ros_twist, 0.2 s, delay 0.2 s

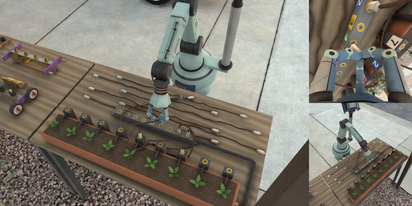R 540 48 942, 38 10 -92, 93 -4 37, 1, tips 0 -7 131, 9 3 134, -9 3 134. Base. Camera 1166 354 1908, -57 -30 -77, -42 90 -3

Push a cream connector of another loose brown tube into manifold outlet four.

twist: {linear: {x: 0.002, y: -0.001, z: 0.003}, angular: {x: 0.05, y: -0.02, z: 0.00}}
gripper: {position: 0.000}
thumb: {thumb_x: 0.000, thumb_y: 0.000, thumb_z: 0.000}
index: {index_x: 0.000, index_y: 0.000, index_z: 0.000}
middle: {middle_x: 0.000, middle_y: 0.000, middle_z: 0.000}
cmd_vel: {linear: {x: 0.000, y: 0.000}, angular: {z: 0.00}}
